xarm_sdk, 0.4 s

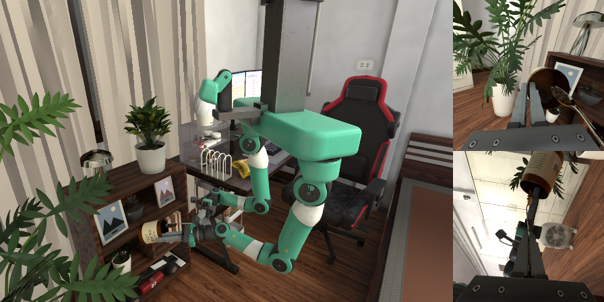R 279 -122 706, 60 80 4, 7 0 -100, 2. L 429 -94 699, 94 -31 -10, -28 -93 25, 5. Base. Camera 456 708 1368, -32 -87 -37, -94 35 1
right.set_servo_cartesian([279.4, -122.3, 706.2, -87.6, -3.4, -37.4])
right.set_gripper_position(23)
left.set_servo_cartesian([429.1, -94.3, 699.2, 111.4, -74.3, 50.9])
left.set_gripper_position(53)
base.move(0.0, 0.0, 0.0)

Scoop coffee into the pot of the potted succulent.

right.set_servo_cartesian([250.0, -135.4, 722.7, -87.1, -3.5, -39.9])
right.set_gripper_position(3)
left.set_servo_cartesian([428.6, -93.8, 700.8, 121.4, -73.1, 41.3])
left.set_gripper_position(37)
